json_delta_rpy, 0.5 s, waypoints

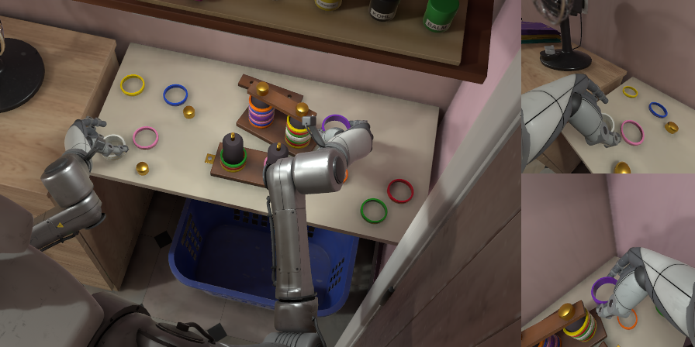R 706 -251 160, 51 48 -72, 67 -74 -2, 37, tips 12 12 134, 16 83 135, 7 47 75, -11 45 67. L 515 207 63, 65 -27 -71, -36 -93 3, 45, tips 12 -9 134, 16 -93 136, 7 -47 80, -11 -44 71. Base. Camera 13 -385 1287, 41 18 -89, 44 -90 2

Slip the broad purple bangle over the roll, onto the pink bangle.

{"right": {"position": {"x": -70.1, "y": 81.4, "z": 14.3}, "rotation": {"roll": 0.2, "pitch": 0.5, "yaw": 11.5}, "grip": 0.22, "thumb": {"thumb_x": 0.0, "thumb_y": 3.8, "thumb_z": -0.1}, "index": {"index_x": 0.3, "index_y": -2.6, "index_z": 0.1}, "middle": {"middle_x": 0.0, "middle_y": 0.0, "middle_z": 0.6}, "ring": {"ring_x": 0.0, "ring_y": 0.0, "ring_z": -0.1}}, "left": {"position": {"x": -7.4, "y": 10.6, "z": -24.9}, "rotation": {"roll": 0.2, "pitch": 0.5, "yaw": 6.3}, "thumb": {"thumb_x": -0.3, "thumb_y": 0.2, "thumb_z": 0.0}, "index": {"index_x": 0.0, "index_y": 0.3, "index_z": 0.0}, "middle": {"middle_x": 0.0, "middle_y": 0.0, "middle_z": 0.1}, "ring": {"ring_x": 0.0, "ring_y": 0.0, "ring_z": -0.5}}, "base": {"forward": 0.0, "left": 0.1, "turn_left": 0.0}}
